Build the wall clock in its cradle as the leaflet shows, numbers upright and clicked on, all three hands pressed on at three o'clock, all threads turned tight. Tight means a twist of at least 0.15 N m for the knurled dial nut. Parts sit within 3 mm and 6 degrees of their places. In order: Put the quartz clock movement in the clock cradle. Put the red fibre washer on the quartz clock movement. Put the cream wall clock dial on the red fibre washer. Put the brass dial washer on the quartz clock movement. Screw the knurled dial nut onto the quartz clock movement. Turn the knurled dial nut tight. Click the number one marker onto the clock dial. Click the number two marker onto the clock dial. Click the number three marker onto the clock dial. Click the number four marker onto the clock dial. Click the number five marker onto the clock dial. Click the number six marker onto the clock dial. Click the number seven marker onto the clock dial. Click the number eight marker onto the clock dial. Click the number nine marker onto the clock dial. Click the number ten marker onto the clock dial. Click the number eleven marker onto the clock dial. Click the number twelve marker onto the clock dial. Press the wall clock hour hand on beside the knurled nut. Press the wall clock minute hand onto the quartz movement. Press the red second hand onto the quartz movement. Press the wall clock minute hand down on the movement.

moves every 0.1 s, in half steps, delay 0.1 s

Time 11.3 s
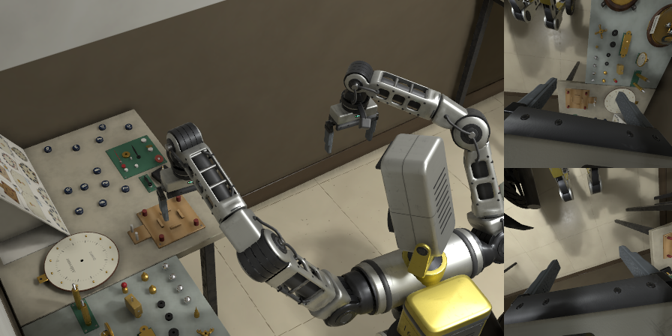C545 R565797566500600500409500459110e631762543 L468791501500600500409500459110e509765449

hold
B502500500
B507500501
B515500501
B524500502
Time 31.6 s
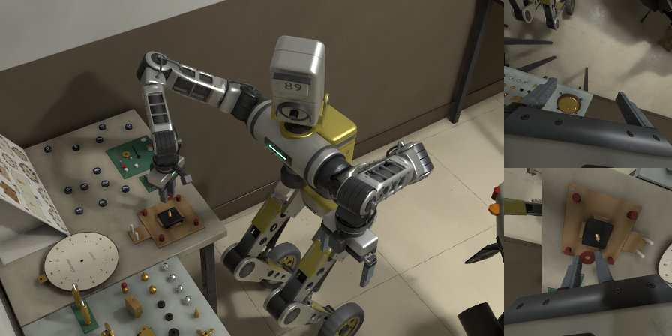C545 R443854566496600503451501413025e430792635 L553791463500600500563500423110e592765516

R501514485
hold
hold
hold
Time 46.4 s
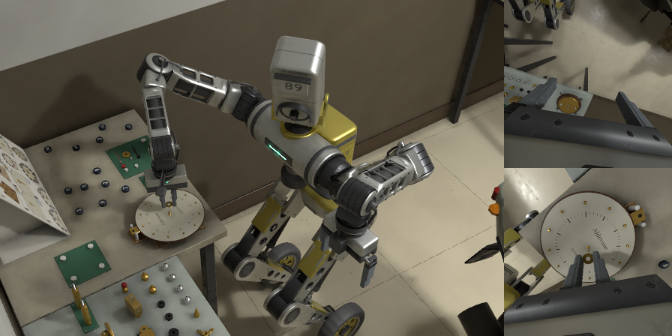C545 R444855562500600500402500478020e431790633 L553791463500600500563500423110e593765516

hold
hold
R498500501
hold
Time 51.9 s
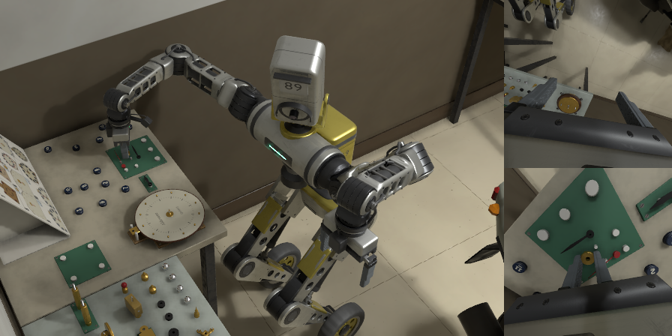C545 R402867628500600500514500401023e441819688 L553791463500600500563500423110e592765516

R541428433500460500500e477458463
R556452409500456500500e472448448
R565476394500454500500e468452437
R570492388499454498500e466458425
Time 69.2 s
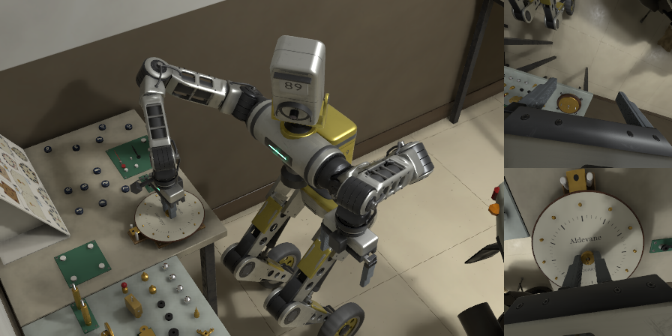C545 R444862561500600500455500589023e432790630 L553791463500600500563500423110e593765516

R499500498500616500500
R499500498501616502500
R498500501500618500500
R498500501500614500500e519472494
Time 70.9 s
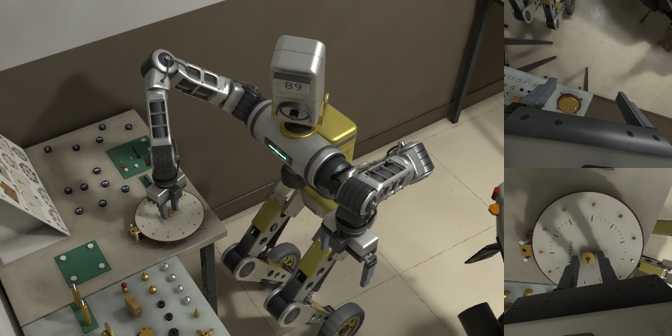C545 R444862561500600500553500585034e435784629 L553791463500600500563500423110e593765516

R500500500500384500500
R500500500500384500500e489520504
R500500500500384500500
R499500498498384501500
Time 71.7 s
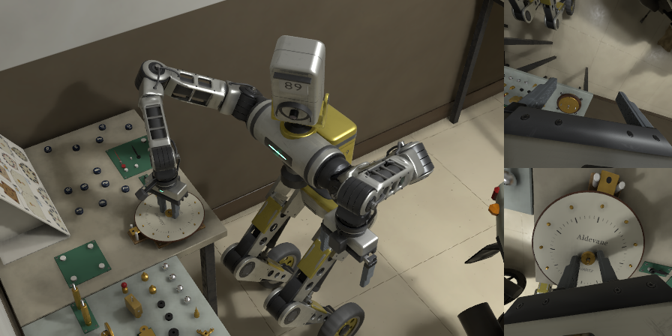C545 R444862561500600500409500540034e430795630 L553791463500600500563500423110e593765516

R500500500500384500500
R500500500500384500500e494514502
R500500500500384500500
R500500500500384500500
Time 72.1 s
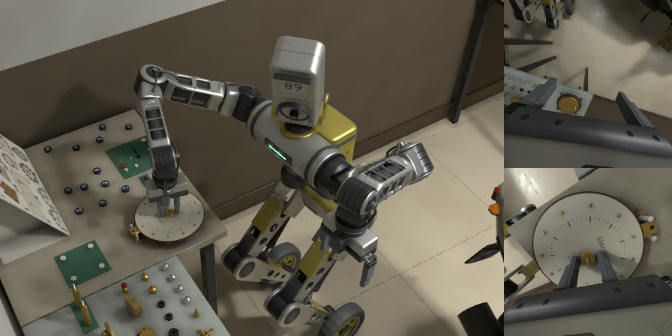C545 R444862561500600500409500458034e428799631 L553791463500600500563500423110e592765516

R500500500500382500500
R500500500500382500500e496512499
R500500500500384500500
R500500500500384500500
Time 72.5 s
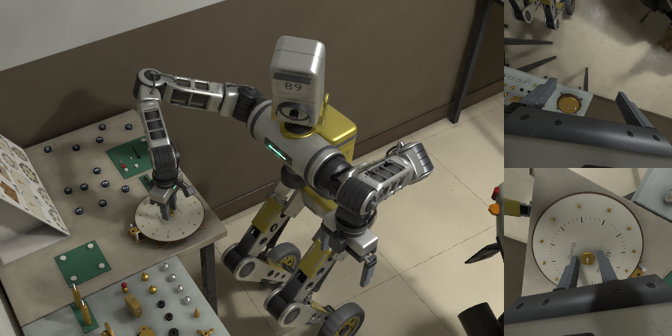C545 R444862561500600500473500404034e427802631 L553791463500600500563500423110e592765516

R500500500500384500500
R500500500500386500500e497510499
R500500500500422500500
R500500500500468500500
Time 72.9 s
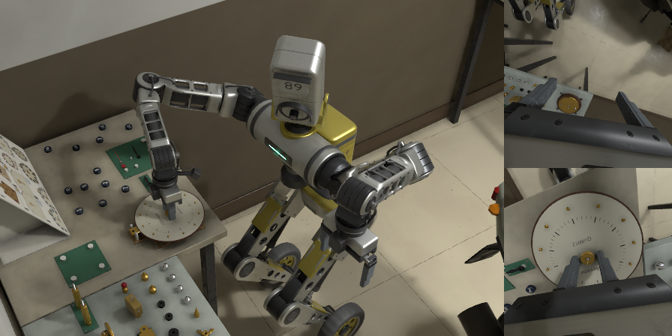C545 R444862561500600499554500416034e426805631 L553791463500600500563500423110e593765516

hold
hold
R500500500500500500485
hold
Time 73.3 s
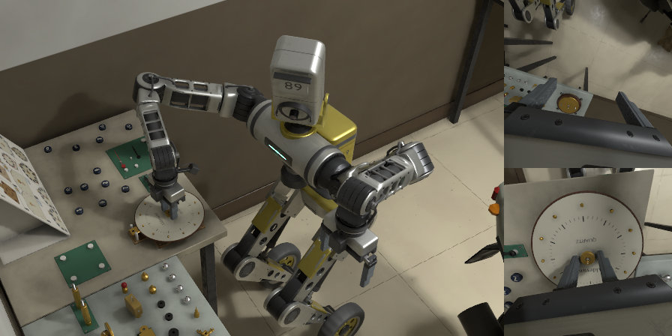C545 R444862561500600500566500425034e426806631 L553791463500600500563500423110e593765516

hold
hold
R500500500502518499500
R500500500502562499494
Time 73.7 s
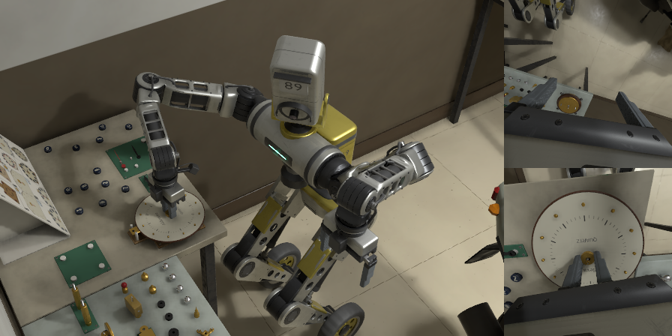C545 R444862561500600499566500425023e426806631 L553791463500600500563500423110e593765516

R500500500500598500500
R500500500500614500500e505482503
R500500500500616500500
R500500500500616500500
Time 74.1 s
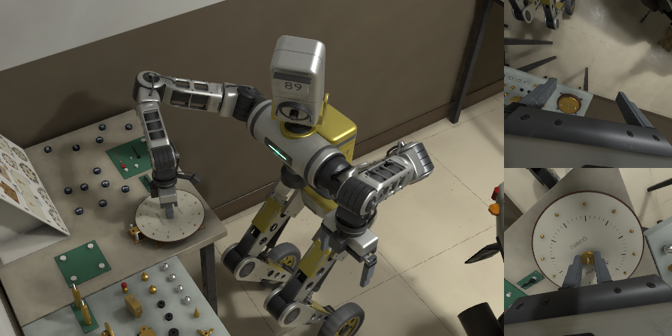C545 R444862561500600500511500401023e426804631 L553791463500600500563500423110e593765516

R500500500500616500500
R500500500500618500500e506480500
R500500500500618500500
R500500500500616500500
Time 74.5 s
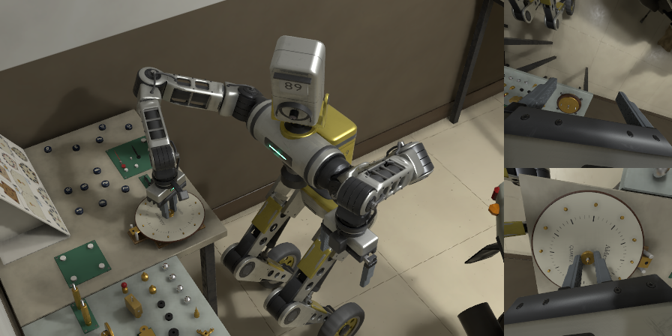C545 R444862561500600500424500434023e428799631 L553791463500600500563500423110e592765516

R500500500500616500500
R499500498500616500500e509478497
R499500498500618500500
R499500498500618500500
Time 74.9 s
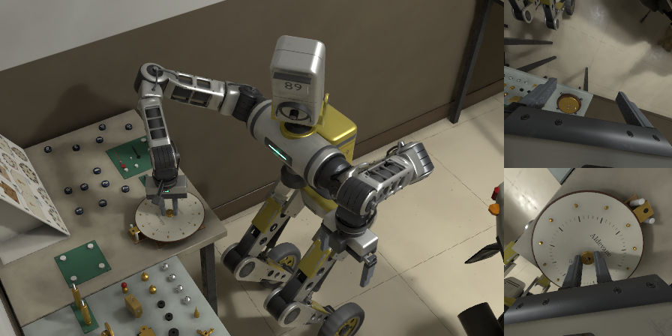C545 R444862561500600500400500503023e429797631 L553791463500600500563500423110e593765516

R499500498500616500500
R500500500500616500500e511476496
R500500500500616500500
R500500500500616500500
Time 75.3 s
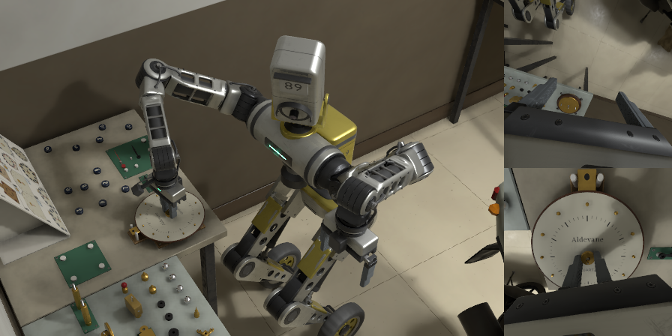C545 R444862561500600500437500578023e431792630 L553791463500600500563500423110e592765516

R497500499500616500500
R497500499500618500500e517472494
R498500501500618500500
R500500500501616502500
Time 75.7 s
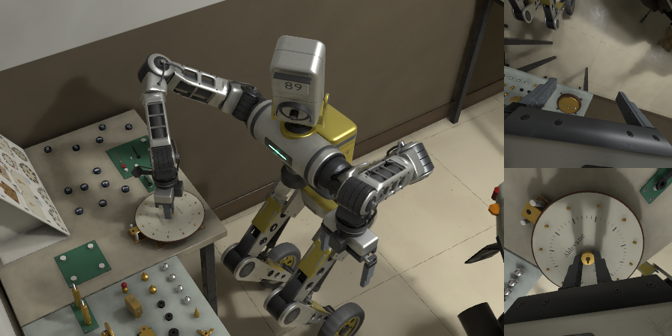C545 R444862561500600500517500599023e434787629 L553791463500600500563500423110e593765516

R500500500501598502500
R500500500500556500500
hold
hold
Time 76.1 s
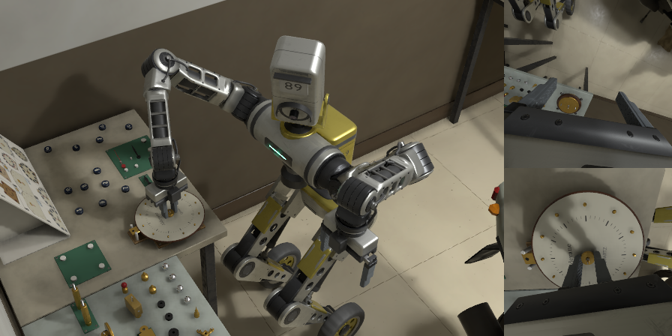C545 R444862561500600500574500567023e436783628 L553791463500600500563500423110e592765516

R500500500500500500511
hold
R500500500500496500500
R500500500500460500500
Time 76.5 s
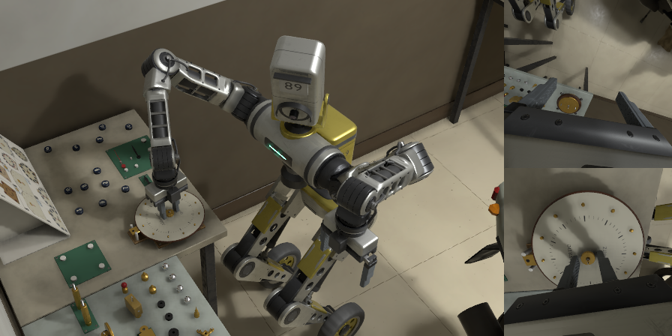C545 R444862561500600500575500566034e436783628 L553791463500600500563500423110e592765516

R500500500500416500500
R498502501500392500500
R500500500500384500500
R500500500500382500500e489520504
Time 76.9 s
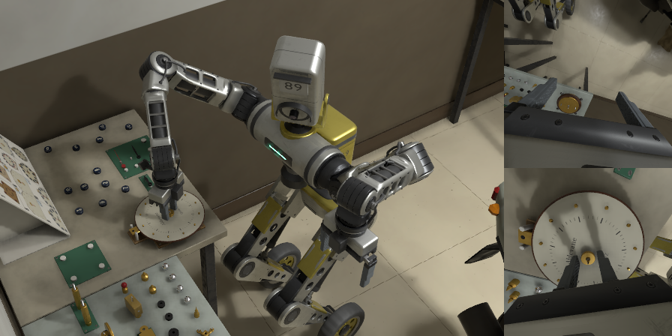C545 R444862561500600500534500594034e434787629 L553791463500600500563500423110e592765516

R500500500500384500500
R500500500500384500500
R500500500500384500500
R500500500500384500500e491518503
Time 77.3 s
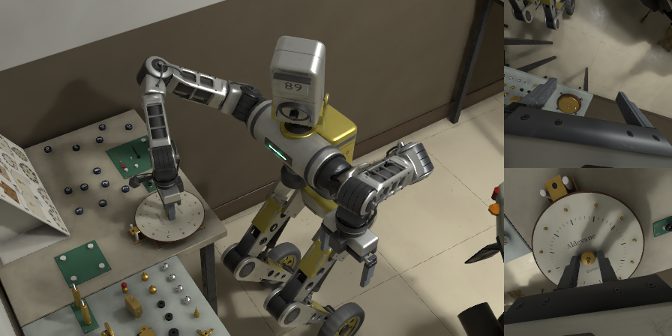C545 R444862561500600500442500581034e430793630 L553791463500600500563500423110e592765516

R500500500500384500500
R500500500500382500500
R500502500500382500500
R500500500500384500500e492516503
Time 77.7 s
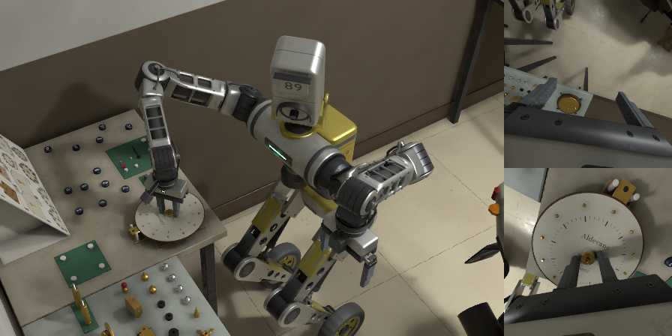C545 R444862561500600500402500520034e429796631 L553791463500600500563500423110e592765516

R500500500500384500500
R500500500499384498500
R500500500499384498500e496516499
R500500500500384500500
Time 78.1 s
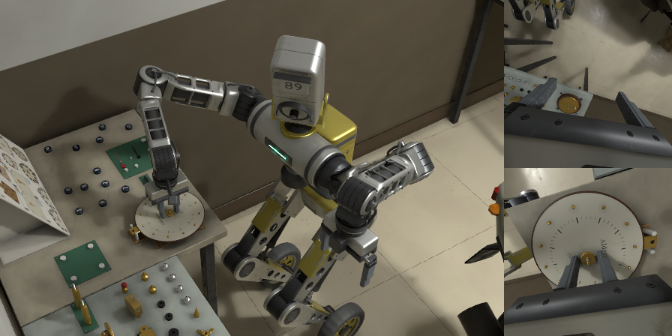C545 R444862561500600500421500439034e427800631 L553791463500600500563500423110e593765516

R500500500500382500500
R500500500500382500500e496514499
R500500500500384500500
R500500500500384500500
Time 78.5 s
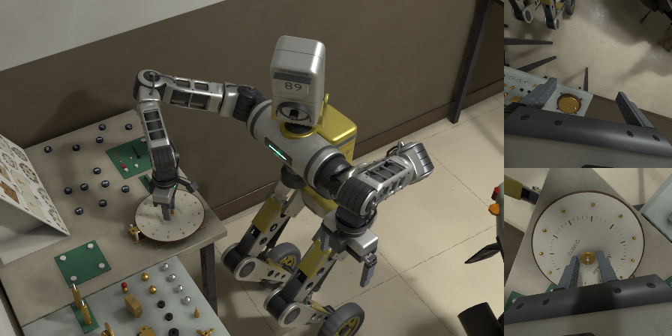C545 R444862561500600500505500400034e426804631 L553791463500600500563500423110e592765516

R500502500500386500500e497512499
R500500500500422500500
R500500500500468500500
R500500500500494500500
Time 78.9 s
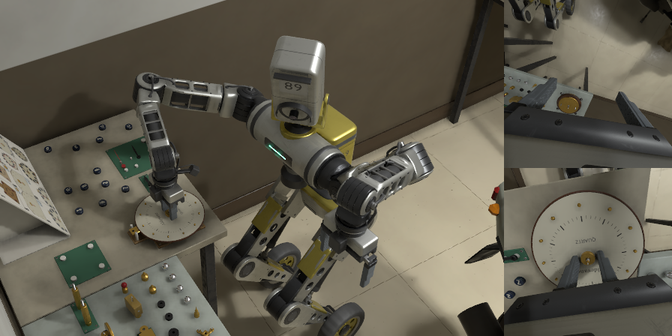C545 R444862561500600500566500425034e426806631 L553791463500600500563500423110e592765516

hold
R500500500500500500485
hold
hold
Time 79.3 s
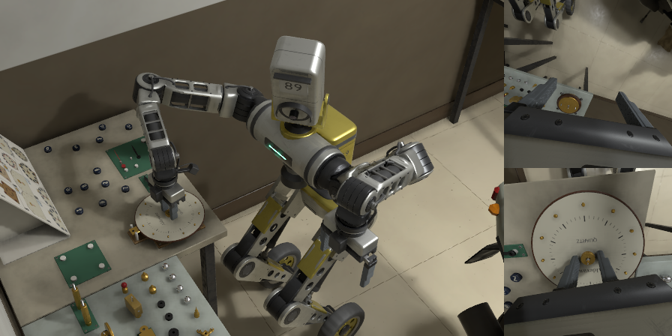C545 R444862561500600500566500425025e426806631 L553791463500600500563500423110e592765516

hold
R500500500500504500500
R500500500500538500494
R500500500500584500500
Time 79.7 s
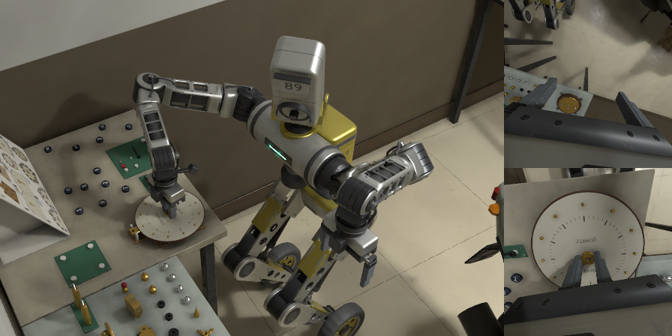C545 R444862561500600500563500423023e426806631 L553791463500600500563500423110e592765516

R500500500500610500500e504484499
R500500500500616500500
R500500500500616500500
R500500500500618500500
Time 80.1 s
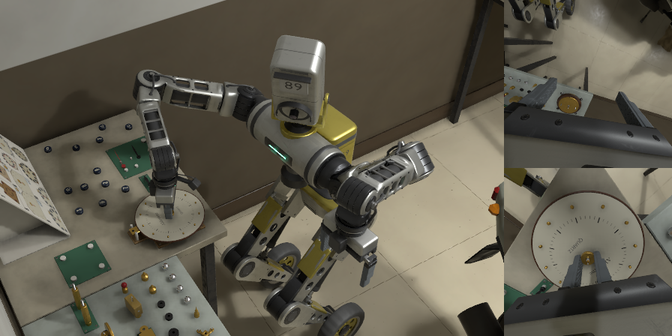C545 R444862561500600500490500401023e426803631 L553791463500600500563500423110e593764516

R500500500500618500500e508480497
R500500500500616500500
R499500498500616500500
R499500498500618500500
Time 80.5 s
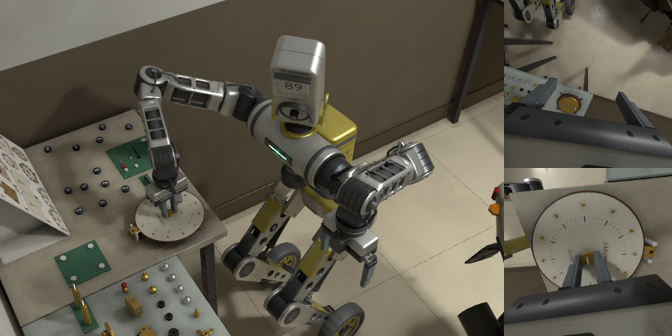C545 R444862561500600500418500442023e427800631 L553791463500600500563500423110e593765516

R499500498500618500500e508478499
R499500498500616500500
R499500498500616500500
R499500498500618500500
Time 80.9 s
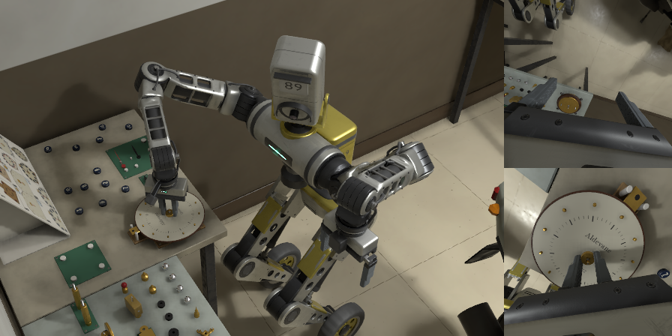C545 R444862561500600500403500524023e429796631 L553791463500600500563500423110e593765516

R499500498500618500500e511476496
R499500498501616502500
R499500498501616502500
R498500501498616501500
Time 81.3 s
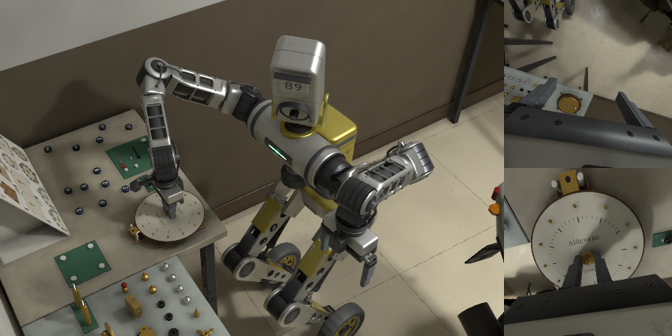C545 R444862561500600501465499594023e432791630 L553791463500600500563500423110e592765516

R498500501498618501500
R499500498500618500500e517472494
R499500498502616499500
R500500500500614500500
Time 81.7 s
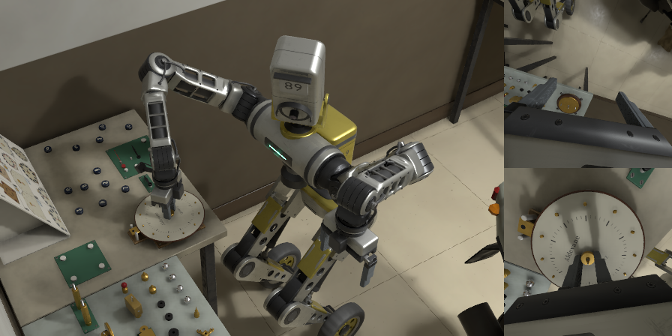C545 R444863561500600500538500592023e434787629 L553791463500600500563500423110e592765516

R498500501500578500500
R498500501500534500500
hold
hold
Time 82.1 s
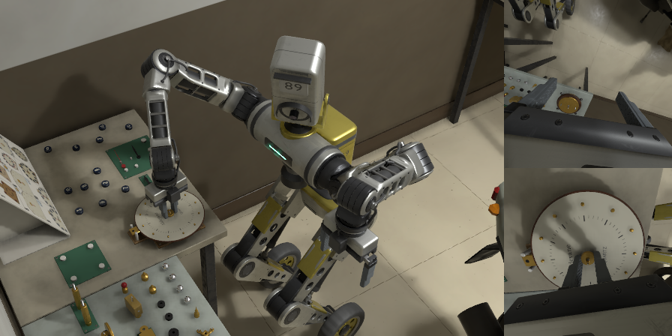C545 R444863561501600500576500565023e436784629 L553791463500600500563500423110e592765516

R500500500501498502511
hold
R500500500
hold
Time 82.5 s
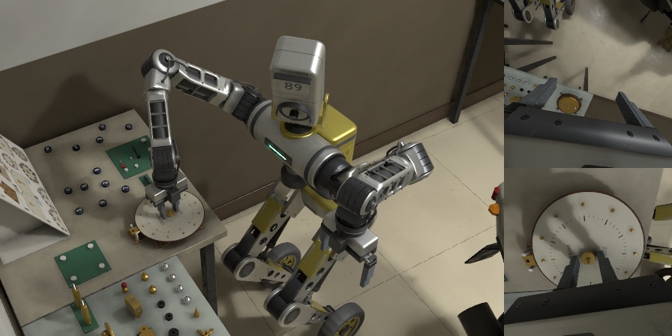C545 R444863561500600500575500566034e436783628 L553791463500600500563500423110e592765516

R500500500500498500500
R500500500500466500500
R500500500500424500500
R500500500499398498500
R500500500500394500500e487520504
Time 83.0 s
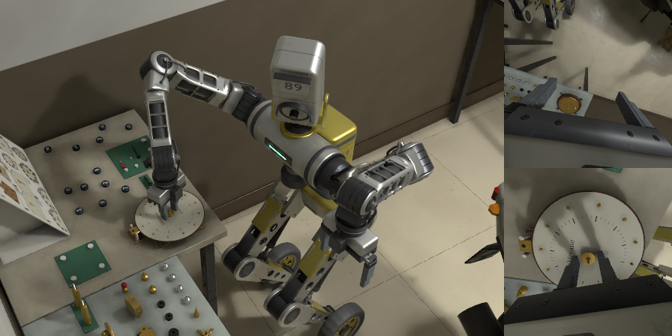C545 R444862561500600500547500588034e435785629 L553791463500600500563500423110e592765516

R500500500500394500500
R500500500500392500500
R500502500500392500500
R500500500500394500500
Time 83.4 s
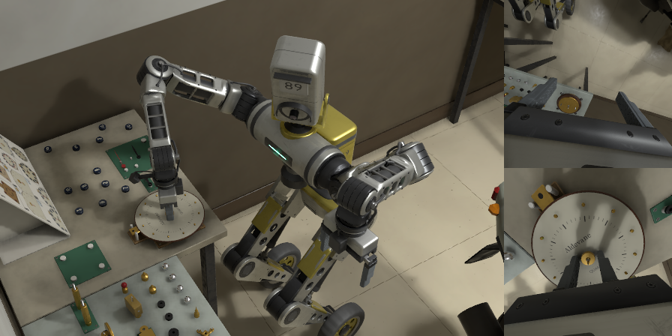C545 R444862561500600500470500595034e432790630 L553791463500600500563500423110e593765516

R500500500500394500500e492516503
R500500500500394500500
R500500500500394500500
R500500500500396500500
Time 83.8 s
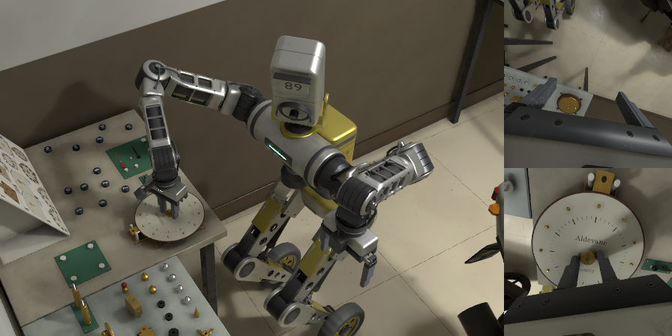C545 R444862561500600500412500547034e430794630 L553791463500600500563500423110e592765516

R500500500500428500500
R500500500500470500500
R500500500
hold
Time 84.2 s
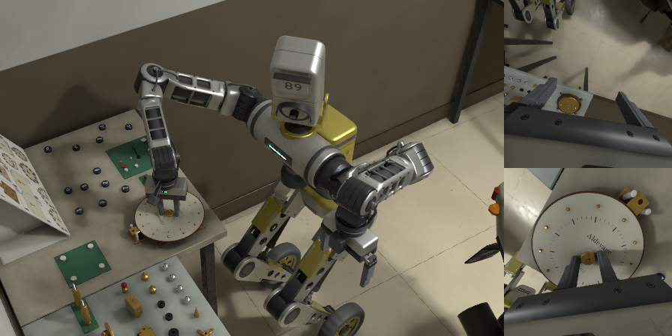C545 R444862561500600500400500507034e428797631 L553791463500600500563500423110e592765516

R500500500500500500485
hold
hold
hold
R500500500500504500500
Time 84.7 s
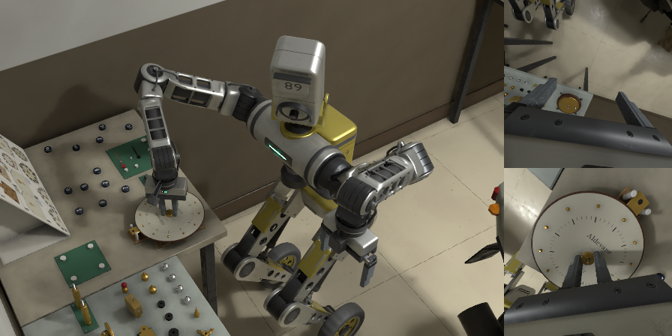C545 R444862561500600500400500506023e428797631 L553791463500600500563500423110e592765516

R500500500500536500494e504490499
R500500500500576500500
R500500500500600500500e508480499
R500500500500606500500
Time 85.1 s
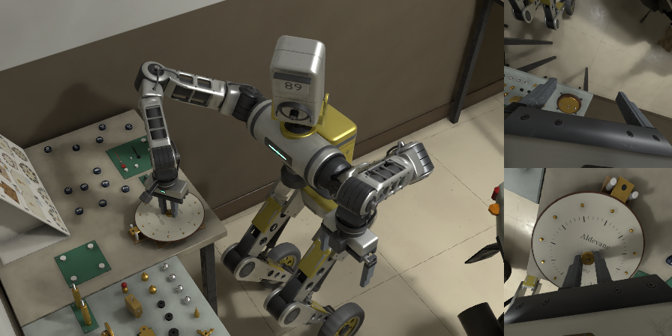C545 R444863561500600500414500550023e430795630 L553791463500600500563500423110e593765516

R500500500500606500500
R500500500500606500500e511478496
R500500500500608500500
R500500500500606500500
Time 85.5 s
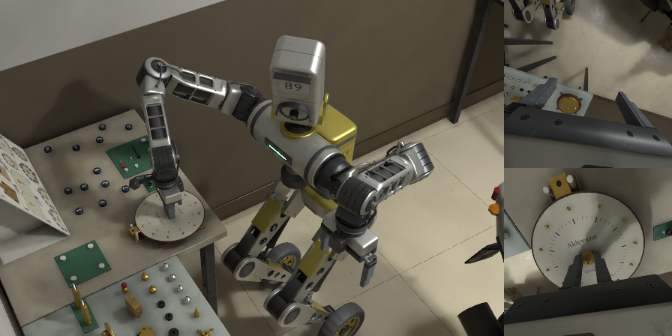C545 R444863561500600500465500594023e431792630 L553791463500600500563500423110e593765516

R500500500500572500500
R500500500500532500500
hold
hold
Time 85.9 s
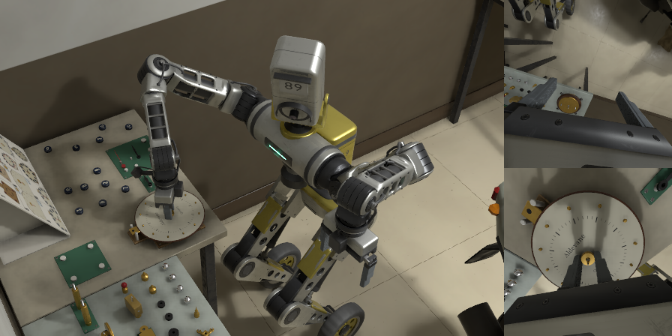C545 R444863561500600500506500600024e433789630 L553791463500600500563500423110e592765516

R500500500500502500510
R500500500500502500508
hold
R500488500
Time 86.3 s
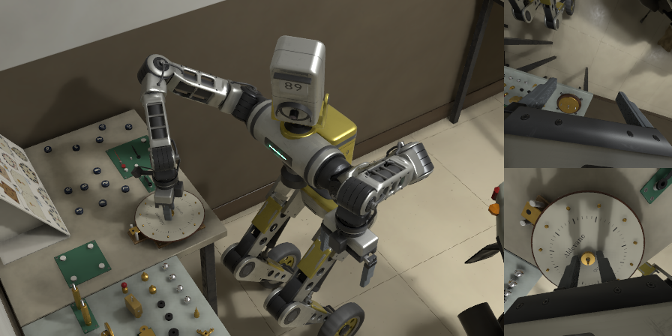C545 R444863561500600500507500600032e433789630 L553791463500600500563500423110e592765516

R498474501500498500500
R478462503500482500500
R451460506500460500500
R418470508500440500500
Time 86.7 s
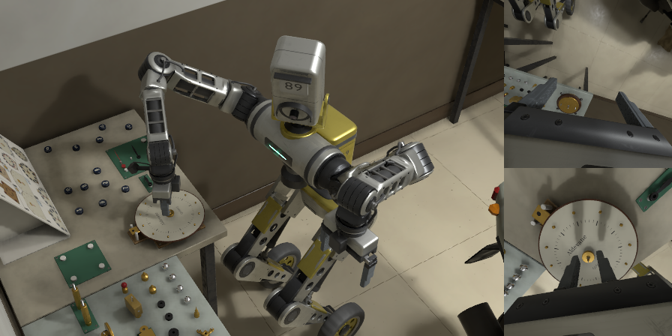C545 R439855562500600500493500600032e432789632 L553791463500600500563500423110e592765516

R394484510500426500503e485526518
R381496515500418500500e485530511
R379500515500416500500
R378500514500414500500
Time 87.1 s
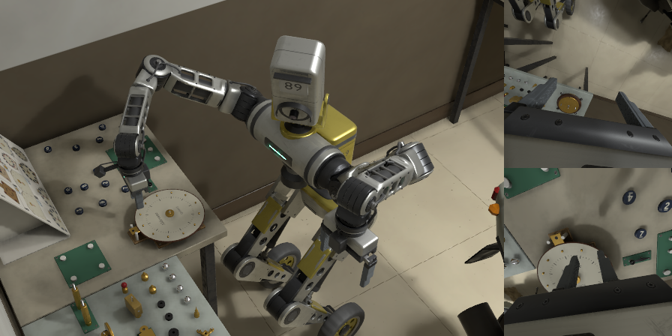C545 R415853564501600500440500580035e429795635 L553791463500600500563500423110e592765516

R378500514499414503500
R380504513499416503500
R382510514501418502500
R394526510501420502500
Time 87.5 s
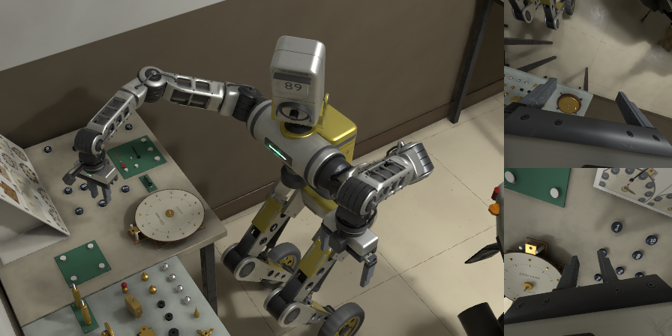C545 R392854567500600500408500538035e427801631 L553791463500600500563500423110e592765516

R408544508501424502500
R439548506498444501500
R473544501499468503500
R493528498501486502500
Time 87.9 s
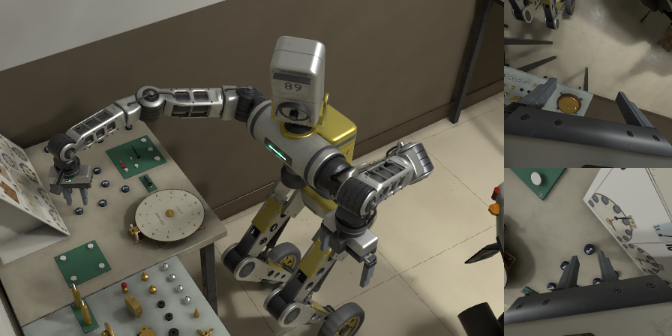C545 R376862569501600500400501493035e427810620 L553791463500600500563500423110e592765516

hold
hold
hold
R500510500498504501500
